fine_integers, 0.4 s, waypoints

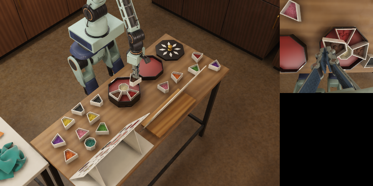R 403 -67 154, 0 -1 -100, 25 -97 1, 2. Base. Camera 1196 -950 1479, -41 47 -78, 75 66 1
40340,-6658,15382,31113,3950,-15,211,0,0,0

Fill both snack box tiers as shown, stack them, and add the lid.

37016,-4964,13175,31411,8,-116,0,-61,24,-2
